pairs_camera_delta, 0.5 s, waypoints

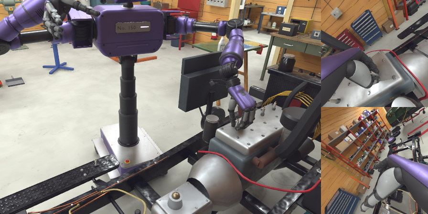R -365 -393 1084, 78 53 -33, -60 48 -65, 168, tips 26 -19 216, 37 182 218, 7 183 219, -22 184 213, -49 181 180. L 463 111 1496, -5 88 46, -61 -40 68, 10, tips 25 -63 217, 37 -98 218, 7 -100 219, -22 -96 213, -48 -100 191. Camera 1677, 5 -88 -47

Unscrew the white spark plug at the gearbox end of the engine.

R: position x=+0 y=+0 z=+0 rotation rx=+0.0 ry=-0.1 rz=-0.2 thumb thumb_x=+0 thumb_y=+0 thumb_z=+0 index index_x=+0 index_y=+0 index_z=+0 middle middle_x=+0 middle_y=+0 middle_z=+0 ring ring_x=+0 ring_y=+0 ring_z=+0 | L: position x=+4 y=+1 z=-4 rotation rx=+3.5 ry=-46.2 rz=-25.0 grip=-10 thumb thumb_x=+3 thumb_y=-19 thumb_z=-6 index index_x=-1 index_y=+8 index_z=-3 middle middle_x=+1 middle_y=+7 middle_z=-3 ring ring_x=+0 ring_y=+1 ring_z=+0 little little_x=+0 little_y=+1 little_z=+0
